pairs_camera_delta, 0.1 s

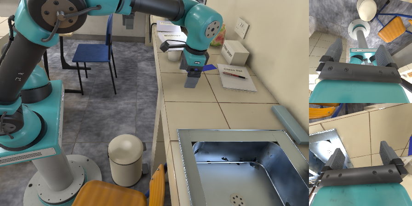R 119 -101 681, -13 69 71, -6 -72 69, 94. L -143 -417 1009, -8 85 53, 29 52 -80, 88. Camera 1491, 7 -75 -66

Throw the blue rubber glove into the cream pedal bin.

R: position x=+9 y=-11 z=+22 rotation rx=+2.0 ry=+4.5 rz=+7.3 | L: position x=+5 y=+43 z=+32 rotation rx=-5.8 ry=+0.3 rz=+0.5 grip=-5
